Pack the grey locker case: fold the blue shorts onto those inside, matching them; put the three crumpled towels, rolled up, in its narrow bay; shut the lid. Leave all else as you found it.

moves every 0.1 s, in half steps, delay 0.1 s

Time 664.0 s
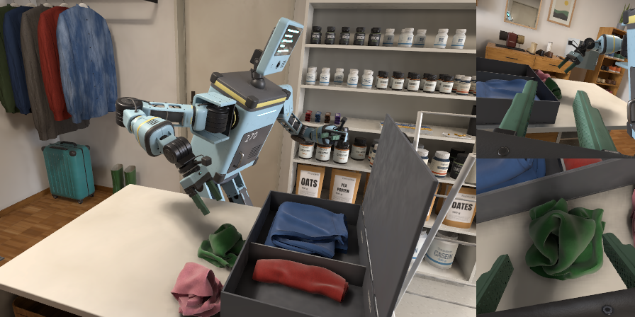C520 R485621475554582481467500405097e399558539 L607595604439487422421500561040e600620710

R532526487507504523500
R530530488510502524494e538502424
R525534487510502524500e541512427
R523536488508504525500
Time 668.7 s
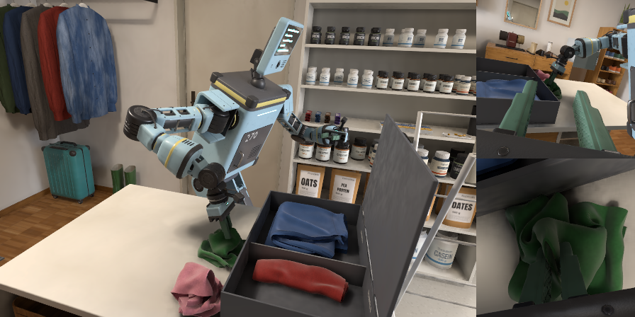C520 R498645470529595489464500407011e418560506 L608596604439487422421500561040e600620710

R496454501498500501500e483496518
R495456504
R493456504
R493456504
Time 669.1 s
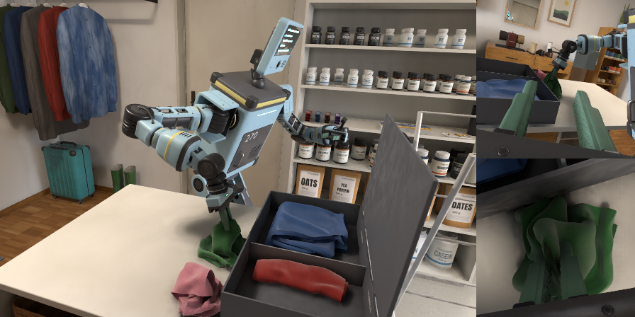C520 R497636470529595489464500407011e415559510 L608596604439487422421500561040e600620710

R494456506
R492456507
R489456506
R488456508499498498500e484498522
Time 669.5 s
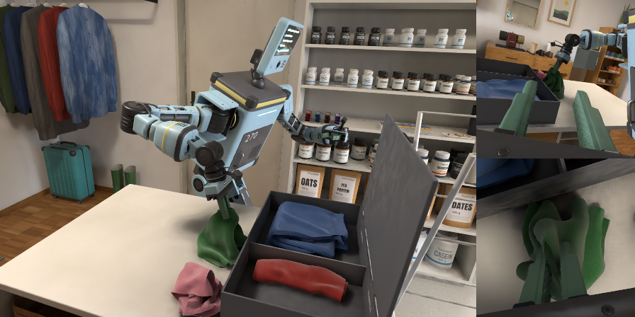C520 R495626471529595489464500407011e412557513 L608596604439487422421500561040e600620710

R489456510e484500522
R487454511497500497500e482498527
R482454514
R479456520499498496500
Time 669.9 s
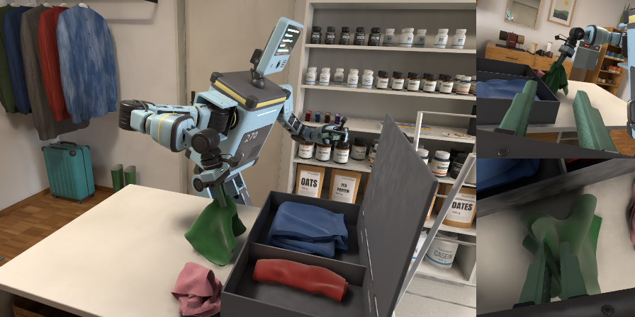C520 R492616473530595488464499407011e408556519 L608596604439487422421500561040e600619710

R476456525499498496500
R473454528499498496500
R471456528499500496500
R468456531499500496500
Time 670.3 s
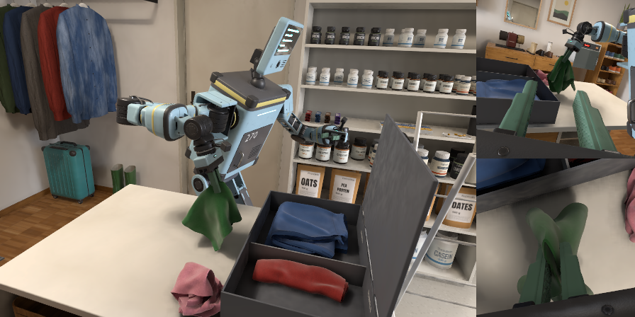C520 R487606478533593487465499406011e403554528 L608596604439487422421500561040e600619710

R467458534499498496500e478508556
R468460536499498496500
R467462534499498496500
R467462534499498496500
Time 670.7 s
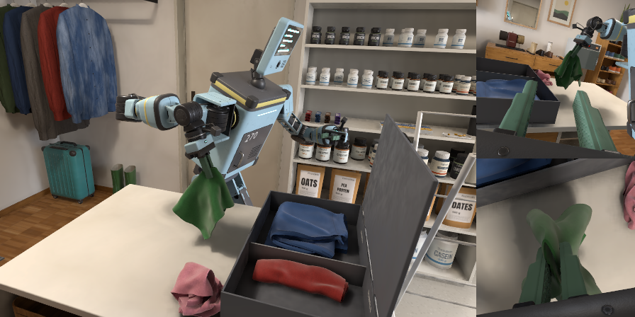C520 R480597486536592486465499406011e399555540 L608596604439487422421500561040e600620710

R469464533499500496500e487514551
R468466531499500496500e490530541
R468468531499498496500e490546535
R471470533499498496500e494548527
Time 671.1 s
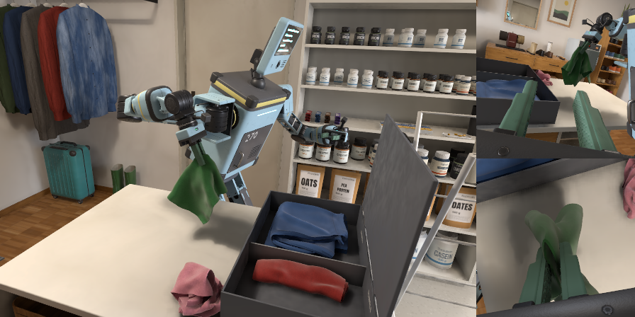C520 R473589493539591485466499406011e396559552 L608595604439487422421500561040e600620710

R471472533e496550520
R470472531499500498500e497552516
R470474531499500496500e502548512
R472476530e502546506
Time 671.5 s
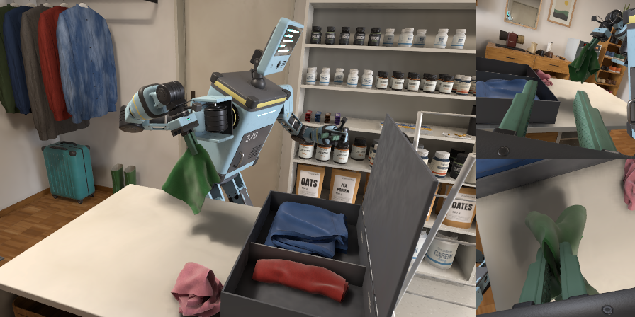C520 R466582500542589484466499406011e395570557 L608596604439487422421500561040e600620710

R472478530499498498500e503544503
R472478530501498496500e503534510
R472478530e502530508
R475480532499500498500e505528503
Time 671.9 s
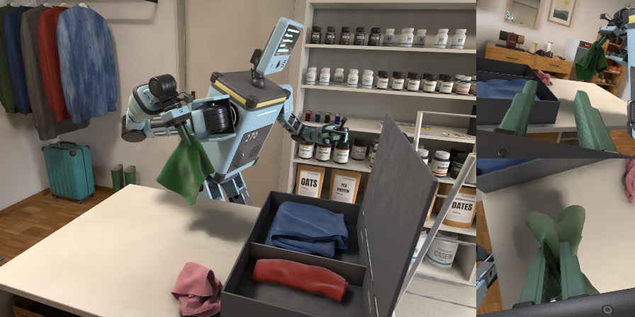C520 R460577507545588484467500406011e395579559 L608595604439487422421500561040e600619710

R475482532499500498500e503524510
R474482530499498496500e504518511
R474484530e505520503
R475486527499498498500e504518501
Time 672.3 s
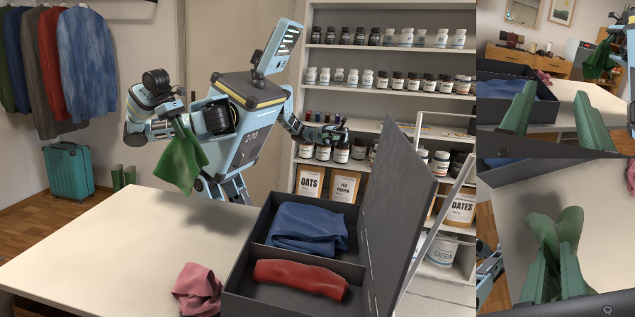C520 R454573514547587483467499406011e396585561 L608595604439487422421500561040e600620710

R484492516e503512497
R496498506500500500500
hold
hold
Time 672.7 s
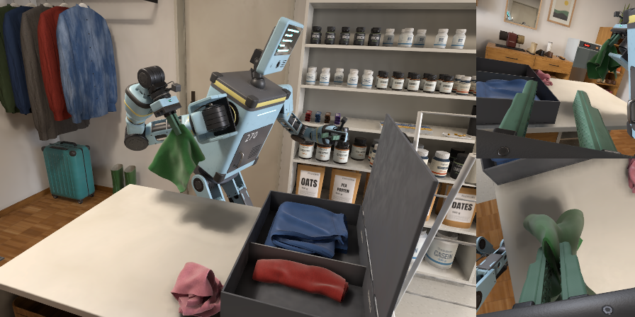C520 R450571518548586483468499405011e397588561 L607596604439487422421500561040e600619710

hold
hold
hold
hold
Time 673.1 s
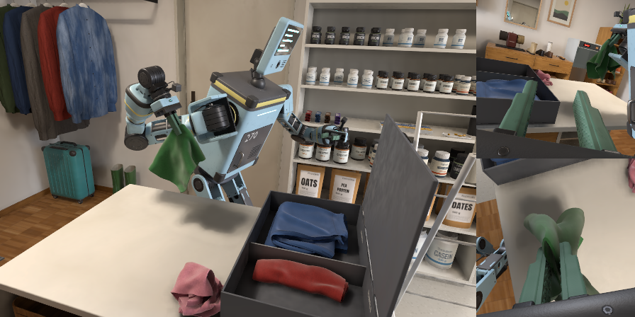C520 R450571518548586483468500405011e397588561 L608596604439487422421500561040e600619710

R502500499
B500500499
R504498499500498500500 B500500498
R506498498 B499499498
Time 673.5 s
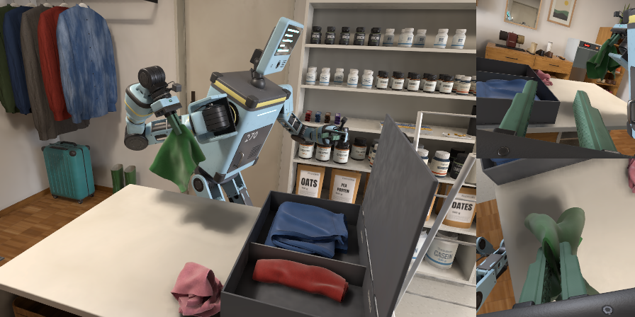C520 R450571518547586483467500405011e397587561 L608596604439487422421500561040e600619709

R508500498500498500500 B499499497
R507500496 B499499496
R510500497498498501500 B499499495
R512500498498496501500 B499499495
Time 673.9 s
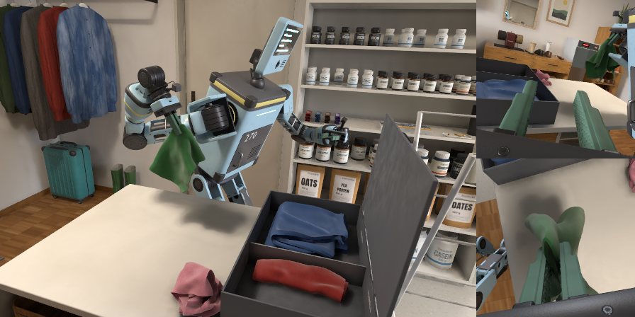C520 R450571518548586484468500405011e396587561 L607595603439487422422500562040e600619709

R513500496 B499499494
R513500496500496500500 B498498493
R515500495 B498498492
R517500494499496498500 B498498492
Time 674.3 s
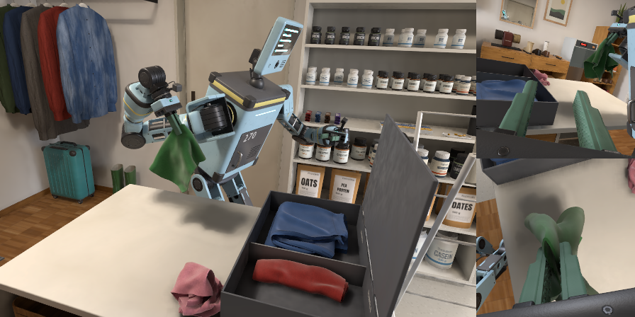C520 R451571518547587483468499405011e393586561 L606596601437487423423500563040e601619707

R520500496499496498500 B498498491
R522500495500496500500 B498498490
R523498493500494500500 B498498489
R523498493500494500500 B497497489
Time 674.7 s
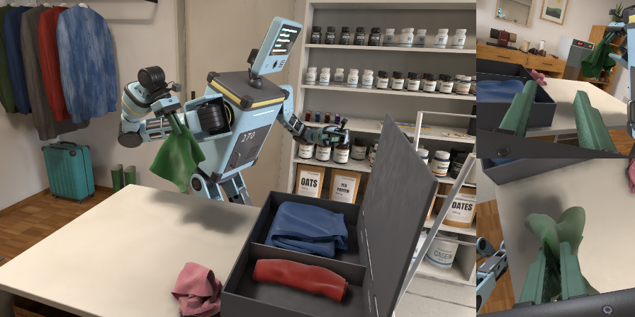C520 R450571518548586483468500405011e390584561 L604596598435487425425500566040e602619704

R525500492500494500500 B497497488
R525500492 B497497487
R527500493498494501500 B497497487
R529500493498494501500 B497497487
